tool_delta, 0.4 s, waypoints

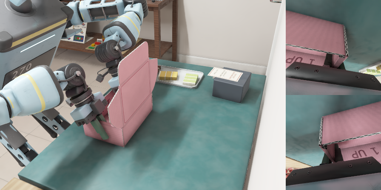R -143 552 651, 43 88 -20, 43 0 90, 10. L -55 560 841, 41 89 -19, 43 -1 90, 10. Base. Camera 583, -3 54 84, 100 5 0

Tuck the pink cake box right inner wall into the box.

R511501520500501500499 L500499507498497499499 B500500500
